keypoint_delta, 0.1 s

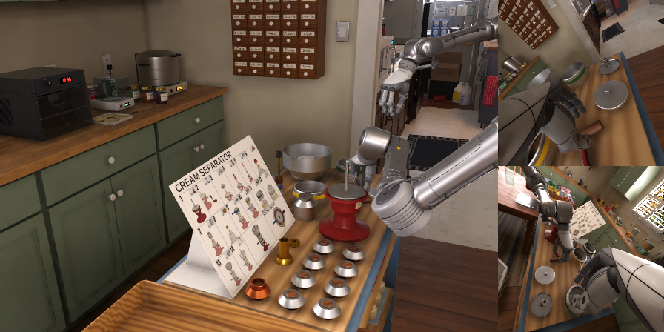R 503 401 1568, 0 100 0, -87 0 -50, 22, tips 15 31 134, 26 70 136, 7 70 135, -11 43 71. L 363 611 1376, -1 100 2, 5 2 -100, 42, tips 14 -22 134, 25 -80 136, 7 -80 135, -11 -43 71. Base. Camera 679, -1 35 93, 100 2 0

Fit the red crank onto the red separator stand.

R500500500t500500500i500500500m500500500r500500500 L506512497500500502503499502t500500500i500501500r500500500 B500500500
